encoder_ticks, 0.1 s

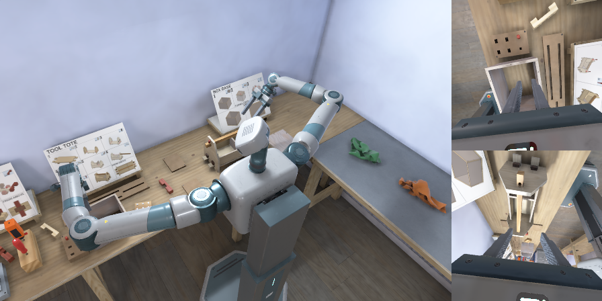R joints 112 71 -110 99 134 -71 -68, 555 -347 1182, 2 65 -76, -100 3 0, 76. L joints 84 77 -84 86 89 -89 -81, 537 628 1051, 0 -1 -100, 100 0 0, 26. Torso joints 813. Base. Camera -544 575 2342, 57 -40 -71, -55 -83 3
3321,2858,793,3173,3569,1235,1270,76,2999,2928,1087,3028,3064,1036,1123,26,813,0,0,2048

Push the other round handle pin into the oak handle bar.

3321,2858,793,3173,3569,1235,1270,76,3002,2932,1060,2883,3067,1061,977,26,814,0,0,2048
